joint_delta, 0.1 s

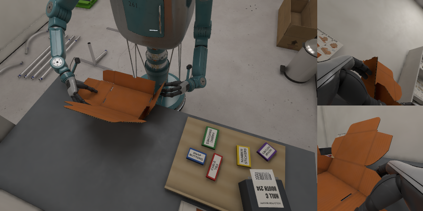R joints 41 43 -60 78 134 -25 -41, 518 -136 787, -7 74 -67, 92 32 25, 96, tips 19 -12 123, 21 106 124, 4 106 125. L joints -13 3 11 85 139 -63 -68, 372 174 826, 40 -91 5, -77 -37 -52, 70, tips 15 -4 125, 21 -89 125, 4 -89 125. Torso joints 287. Base. Camera 855 351 1499, -49 -20 -85, -34 94 -3

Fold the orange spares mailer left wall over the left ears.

R501447550406515356383500t488504499i500500501 L469453479524520563491499t500500500i500500501m500500500 B500500500
